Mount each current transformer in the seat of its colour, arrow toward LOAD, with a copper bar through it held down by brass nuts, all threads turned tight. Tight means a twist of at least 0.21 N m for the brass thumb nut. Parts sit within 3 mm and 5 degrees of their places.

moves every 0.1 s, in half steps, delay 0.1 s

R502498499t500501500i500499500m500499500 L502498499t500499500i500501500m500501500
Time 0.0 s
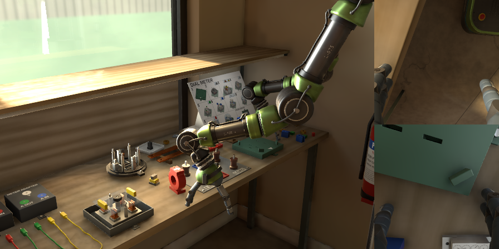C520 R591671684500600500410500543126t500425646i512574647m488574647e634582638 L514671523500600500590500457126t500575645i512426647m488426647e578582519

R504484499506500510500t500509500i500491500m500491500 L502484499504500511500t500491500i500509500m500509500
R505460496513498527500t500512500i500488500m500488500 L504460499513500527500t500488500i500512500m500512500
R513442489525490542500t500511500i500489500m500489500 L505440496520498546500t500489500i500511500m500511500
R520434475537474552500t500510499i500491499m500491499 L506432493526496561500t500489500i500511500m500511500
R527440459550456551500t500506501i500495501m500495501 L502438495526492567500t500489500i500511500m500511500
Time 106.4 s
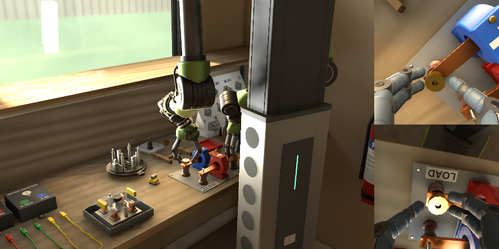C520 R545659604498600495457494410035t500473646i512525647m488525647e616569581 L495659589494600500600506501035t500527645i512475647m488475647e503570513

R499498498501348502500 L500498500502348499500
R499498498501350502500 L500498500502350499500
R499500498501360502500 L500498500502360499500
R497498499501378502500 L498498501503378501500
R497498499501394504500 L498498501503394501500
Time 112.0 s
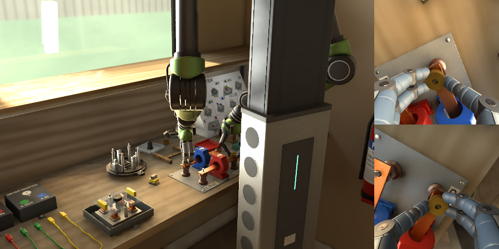C520 R544659604505600498598495479017t500482644i512517646m488518646e628564568 L495659590502600494476506597017t500517644i512482646m488484646e497566497

Lt500481492i500514495m500517493
Rt500518492i500486494m500485494 Lt500487495i500510497m500512496
Rt500504499i500496499m500496499 Lt500497499i500503499m500503499
R502498499502492499500t500499500i500501500m500501500 L500498500500492500500t500501500i500499500m500499500
R501498497502470499500t500498500i500502500m500502500 L500498500500472500500t500502500i500498500m500498500
R501500497500444500500t500498500i500504500m500503500 L499500498500446500500t500503500i500497500m500497500
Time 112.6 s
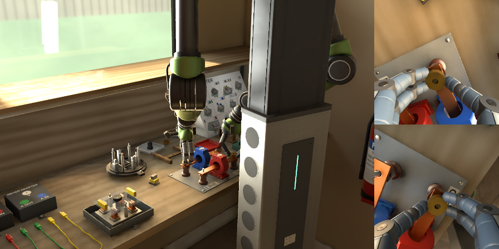C520 R544659604505600499598495480022t500480645i512518646m488519647e628564568 L495659590501600495474505597022t500520644i512480646m488482647e497566497

R501500497500418500500t500496500i500506500m500506500 L499500498500418500500t500504500i500496500m500494500
R499500496498398501500t500495500i500506500 L497500499500396500500t500505500i500496500m500494500
R499498496499378503500t500495500 L496498500503378501500t500506501m500495500
R497498497499364503500t500496500 L496498500503364501500
R499498496499354503500t500499500 L497498499501354502500t500501501
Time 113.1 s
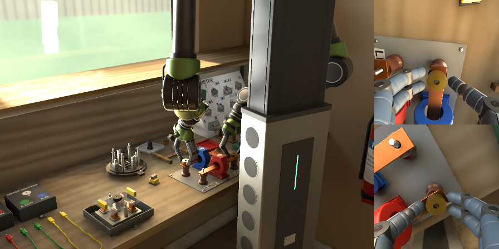C520 R545659603506600502592494539034t500473645i512524646m488525647e623566565 L495659589505600496424506565034t500527645i512475646m488475647e494567501

R499498498499348503500t500501500 L498498501501348502500
R502498499498346501500 L500498500499346503500
R502498499498346501500 L501498497498346501500
R504498499497346499500 L502498495498348501500
R504498499499348498500 L502498495498348501500
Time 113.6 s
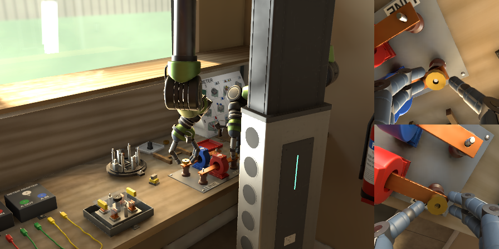C520 R544659603500600506515494599035t500473645i512525646m488525647e613569570 L495659589506600503405506470035t500527646i512475646m488475647e495570513

R504498499499348498500 L502498495497348499500
R504498500499348498500 L503498497497348499500
R504498500499348498500 L503498497497348499500
R503498501499348498500 L503498497497348499500
R502498499499348498500 L504498499497348499500
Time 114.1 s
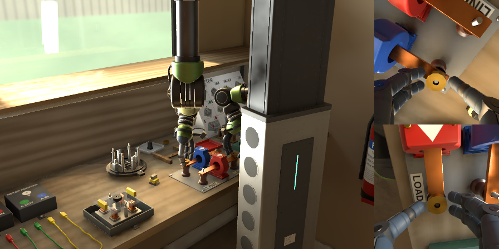C520 R545659604495600504423494563035t500473645i512525646m488525647e607571577 L495659589502600506477506403035t500527646i512475646m488475647e498572521

R502498499501348497500 L504498499497348499500
R501498502501348497500 L504498499497346499500
R501498502502348499500 L504498499500346500500
R501498502502346499500 L504498499500346500500
R503498501502346499500 L504498499499348498500
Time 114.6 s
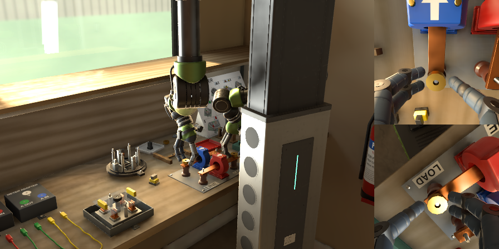C520 R545659604494600498406494467035t500473645i512525646m488525647e609571580 L495659589496600504571506430035t500527646i512475646m488475647e500571520

R500498500502346499500 L503498501499348498500
R500498500502348499500 L503498501499348498500
R498498501502348499500 L501498502502346499500
R498498501502348499500 L500498500502346499500
R499498498502348499500 L500498500502348499500
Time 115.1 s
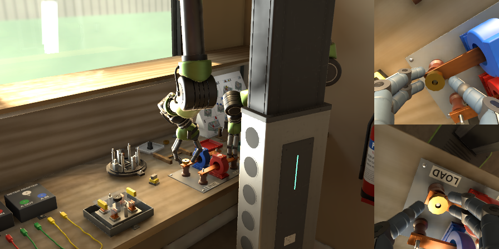C520 R544659604499600494480494402035t500473645i512525646m488525647e619569581 L495659589494600498597506525035t500527646i512475646m488475647e504570511

R499498498501352502500 L500498500502352499500
R499500498501364502500 L500500500502364499500
R497498499501382504500 L498498501502382499500
R497498499501396504500 L499498503504396500500
R496498501501414504500 L499498503504414500500
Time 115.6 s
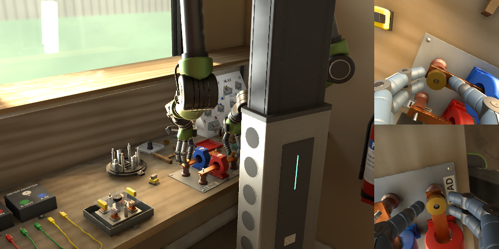C520 R545659604505600495567493426035t500473645i512525646m488525647e629565576 L495659589498600493537507593035t500527646i512475646m488475647e504567500

R497498503501442504500 L501498504504442500500
R497498503
R499500503501486502500
R500500500
hold
